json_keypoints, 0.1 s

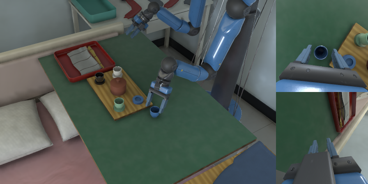R 502 -235 87, 67 0 -75, 75 0 67, 33. L 530 404 63, 34 28 -90, 63 -78 0, 68. Base. Camera 884 1376 1097, -20 -71 -67, -97 25 2
{"right": {"points": [422.2, -235.8, 176.1, 482.5, -235.5, 69.1, 521.7, -235.4, 104.1]}, "left": {"points": [488.7, 371.2, 170.5, 557.5, 370.2, 62.8, 502.1, 438.3, 62.6]}, "base": [0.0, 0.0, 0.000]}

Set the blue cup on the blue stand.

{"left": {"points": [488.2, 371.1, 161.0, 556.9, 370.1, 53.2, 501.5, 438.2, 53.0]}, "base": [0.0, -0.1, 0.000]}
